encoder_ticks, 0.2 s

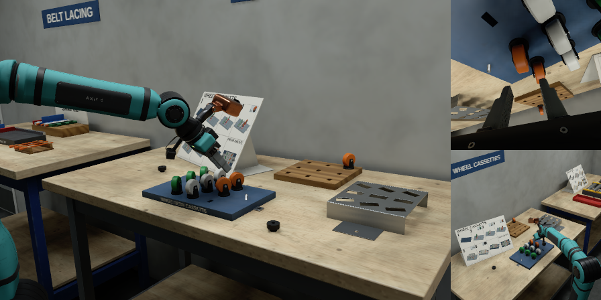R joints 11 -14 119 9 37 -13, 630 -93 108, 62 -3 -78, 5 100 0, 40. Camera 89 -1094 420, 47 85 -23, 87 -49 -4
2176,1884,3401,2146,2474,1895,40

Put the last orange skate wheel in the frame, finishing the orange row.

2165,1936,3331,2133,2489,1915,40
